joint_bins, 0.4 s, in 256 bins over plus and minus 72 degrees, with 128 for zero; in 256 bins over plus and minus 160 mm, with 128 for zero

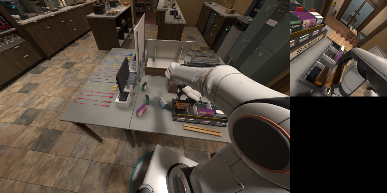R joints -29 5 116 -63 87 93, 503 95 152, 0 0 -100, 28 -96 0, 76, tips 21 17 176, 33 114 178, 9 114 178, -14 60 79, -31 60 72. Torso joints 447. Base. Camera 10 189 712, 58 26 -77, 41 -91 0

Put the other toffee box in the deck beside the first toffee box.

128 135 133 130 116 140 114 128 128 128 128 128 128 128 128 128 128 128 128 128 128 128 128 128 128 128
